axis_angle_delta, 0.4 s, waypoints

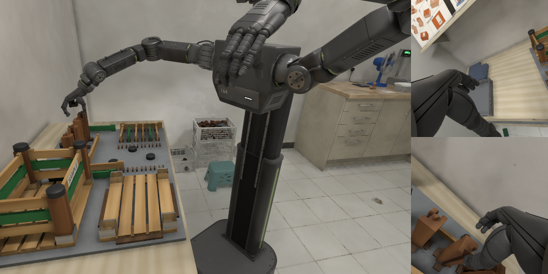R 532 -554 189, 0 0 -100, 87 -49 0, 50, tips 13 8 105, 20 71 105, 5 70 105, -8 34 56, -18 33 50. L 491 287 500, 0 0 -100, -100 0 0, 81, tips 13 10 103, 18 -89 104, 3 -90 105, -11 -90 102, -24 -88 86. Base. Camera 813 531 570, -64 -64 -42, -72 69 7

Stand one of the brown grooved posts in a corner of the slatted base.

right position: -0.4 -0.3 -3.9; rotation: 0.47 -0.52 -0.72 0.7; gripper: 4.2; thumb: 0.0 0.7 0.0; index: 0.0 -0.6 0.0; middle: 0.0 -0.5 0.0; ring: 0.0 0.0 0.0; little: 0.1 0.0 0.0
base: 0.0 0.0 0.0
